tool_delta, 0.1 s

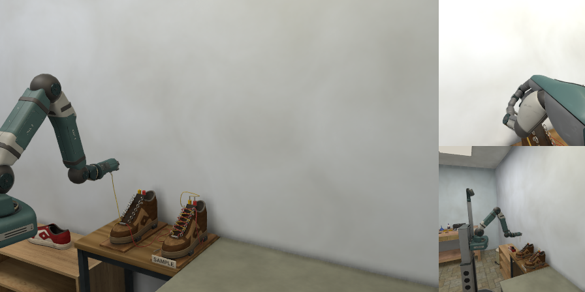R -463 589 1856, -11 53 84, 86 -38 35, 0, tips 18 37 107, 20 51 108, 6 45 65. Camera 876, 0 25 97, 100 0 0

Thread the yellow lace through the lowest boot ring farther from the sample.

R555531467498515517500t500504498i500497498m500500500
